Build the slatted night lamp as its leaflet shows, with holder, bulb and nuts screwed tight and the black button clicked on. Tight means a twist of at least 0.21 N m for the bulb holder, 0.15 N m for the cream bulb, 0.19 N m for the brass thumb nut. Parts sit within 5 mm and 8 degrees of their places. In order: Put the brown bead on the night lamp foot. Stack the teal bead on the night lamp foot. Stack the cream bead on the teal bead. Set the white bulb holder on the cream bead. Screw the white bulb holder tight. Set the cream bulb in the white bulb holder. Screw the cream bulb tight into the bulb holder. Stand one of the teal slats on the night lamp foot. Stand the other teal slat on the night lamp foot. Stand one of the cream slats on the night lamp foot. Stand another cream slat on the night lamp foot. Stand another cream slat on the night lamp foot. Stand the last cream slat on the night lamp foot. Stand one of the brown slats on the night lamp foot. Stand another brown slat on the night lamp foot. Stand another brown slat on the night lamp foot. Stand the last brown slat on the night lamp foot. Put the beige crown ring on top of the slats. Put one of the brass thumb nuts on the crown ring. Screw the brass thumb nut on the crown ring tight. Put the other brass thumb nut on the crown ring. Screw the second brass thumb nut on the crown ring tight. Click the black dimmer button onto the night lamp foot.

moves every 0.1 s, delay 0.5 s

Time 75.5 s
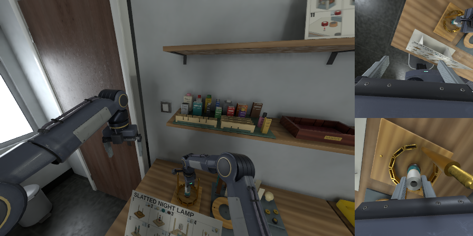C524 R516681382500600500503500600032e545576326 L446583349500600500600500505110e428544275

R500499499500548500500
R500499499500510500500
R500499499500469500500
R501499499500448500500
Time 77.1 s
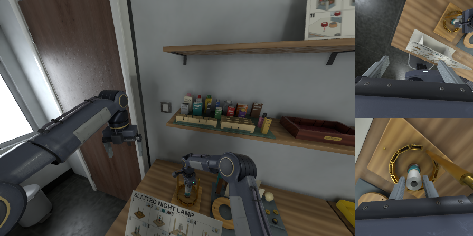C524 R516681382500600500445500584039e550578327 L446584349500600500600500505110e428544275

R500499499500557500504
R500499499500556500500e479497495
R500499499500556500514
R500499499500557500507
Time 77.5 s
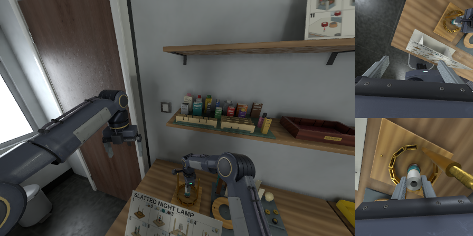C524 R516681382500600500512500599032e545576326 L446584349500600500600500505110e428544275

R500500499500549500500
R501500499500510500500
R501499499500469500500
R501499499500447500500
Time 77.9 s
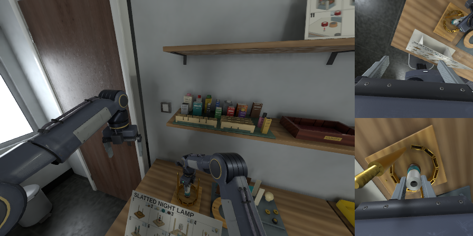C524 R515681382500600500574500567037e537574324 L446584349500600500600500505110e428544275

R501499499500443500500
R501499499500443500500
R500499499500444500500
R500499499501444500500
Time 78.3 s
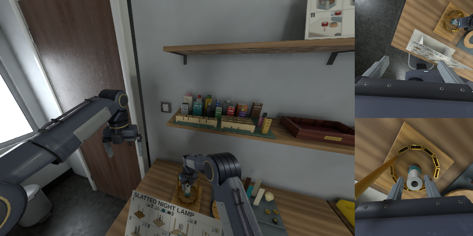C524 R516681382500600500586500551039e536574323 L446584349500600500600500505110e428544275

R500499499501444500488
R500499499500444500500
R501500499500447500500
R501500500500467500500
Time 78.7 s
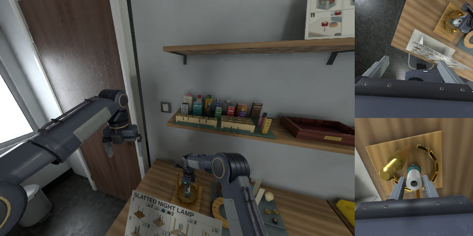C524 R515681382500600500521500598039e543575325 L446584349500600500600500505110e428544275

hold
hold
hold
R500499499500500500494
